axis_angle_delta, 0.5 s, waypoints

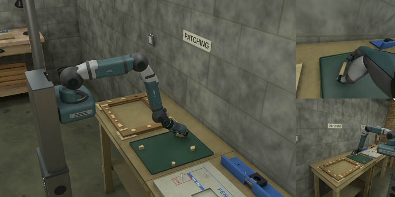R 663 -93 26, 36 35 -86, 70 -71 1, 31, tips 15 15 124, 15 78 125, 6 44 69. Base. Camera -255 -1377 1073, 42 78 -46, 88 -47 0

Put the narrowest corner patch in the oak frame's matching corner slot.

position: 0.0 0.0 1.9; rotation: 0.75 -0.53 -0.40 0.1; gripper: 1.6; thumb: 0.0 0.4 0.0; index: 0.0 -0.3 0.0; middle: 0.0 0.0 0.0
base: 0.0 0.0 0.0
